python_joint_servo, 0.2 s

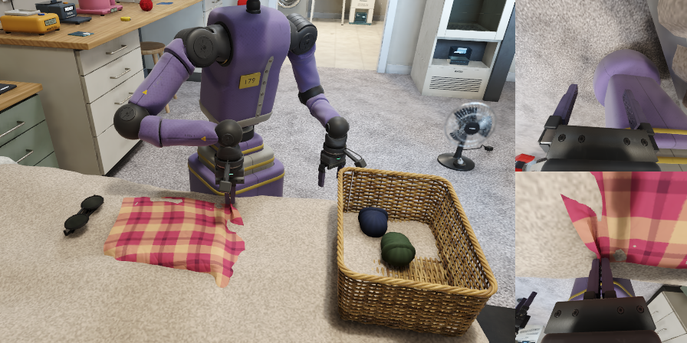R joints 27 58 -43 129 49 -90 84, 278 -188 589, 0 0 -100, -49 -87 0, 2. L joints -3 29 -14 115 22 -90 23, 251 195 503, 0 0 -100, 0 -100 0, 68. Torso joints 139. Camera 978 -605 1148, -70 50 -51, 57 82 2
right.servo_j([0.476, 1.021, -0.756, 2.253, 0.859, -1.576, 1.469])
right.gripper.move(0.002)
left.servo_j([-0.051, 0.506, -0.238, 2.014, 0.390, -1.572, 0.405])
left.gripper.move(0.068)
torso.move(0.139)

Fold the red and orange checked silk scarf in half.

right.servo_j([0.460, 1.170, -0.663, 2.312, 0.994, -1.542, 1.441])
right.gripper.move(0.000)
left.servo_j([-0.053, 0.506, -0.238, 2.015, 0.390, -1.571, 0.406])
